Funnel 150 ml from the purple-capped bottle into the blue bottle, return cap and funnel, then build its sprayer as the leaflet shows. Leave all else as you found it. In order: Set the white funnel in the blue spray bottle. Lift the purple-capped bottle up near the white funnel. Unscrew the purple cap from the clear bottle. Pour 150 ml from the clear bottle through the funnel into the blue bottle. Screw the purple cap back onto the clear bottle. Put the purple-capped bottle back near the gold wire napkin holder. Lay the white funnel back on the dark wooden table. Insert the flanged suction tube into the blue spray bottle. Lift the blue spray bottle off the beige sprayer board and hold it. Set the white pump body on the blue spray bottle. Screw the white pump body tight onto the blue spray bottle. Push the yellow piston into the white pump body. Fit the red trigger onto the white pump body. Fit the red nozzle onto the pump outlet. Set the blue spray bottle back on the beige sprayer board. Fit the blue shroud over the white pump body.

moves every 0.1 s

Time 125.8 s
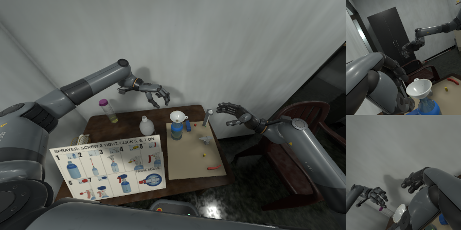C549 R557598334400501492492503600084t517496623i528597625m506597624r483597621e613600224 L485607357547584472412548498035t517479624i526427625m506427625r487460567e399567298 E506549

L507508494513510491500e504516499
L507509494513510492500
L507510494514510493500
L505509494513509495500
L504506496510507496500
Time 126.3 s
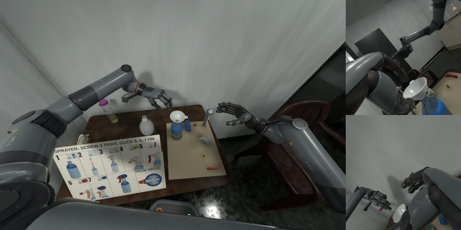C549 R557598334400501492492503600084t517496623i528597625m506597624r483597621e613600224 L489611355554583483421556526035t517479624i526427625m506427625r487460567e401574297 E506549

L502504497506504497500
L501503498502502499500
hold
hold
hold
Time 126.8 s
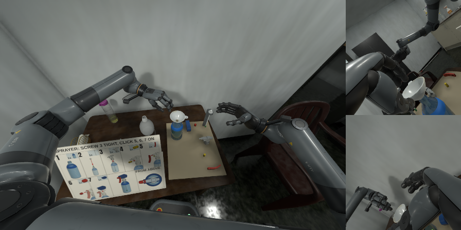C549 R557598334400501492492503600084t517496623i528597625m506597624r483597621e613600224 L490612354555582485423557530035t517479624i526427625m506427625r487460567e402575297 E506549

L502505499
L505511497499500500500
L508516496498500500500
L510518496
L510517496e505505501
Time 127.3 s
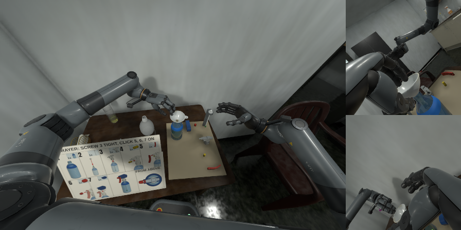C549 R557598334400501492492503600084t517496623i528597625m506597624r483597621e613600224 L493619352555582483423557529035t517479624i526427625m506427625r487460567e404578297 E506549

L509514496
L506509498
L504507498
hold
L501501500
